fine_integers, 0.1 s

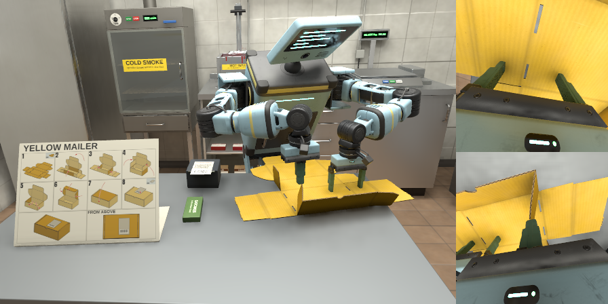R 572 -136 102, 5 4 -100, -2 -100 -4, 0. L 502 72 15, 1 0 -100, -1 -100 0, 104. Base. Camera 1451 -527 583, -91 16 -37, 19 98 -4
57162,-13606,10179,-31025,338,-791,0,50232,7212,1479,31403,-173,171,10374,0,0,0

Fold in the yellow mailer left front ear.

60383,-13786,11451,-31163,410,-1043,0,50217,7239,310,31348,-31,129,10381,7,-4,0
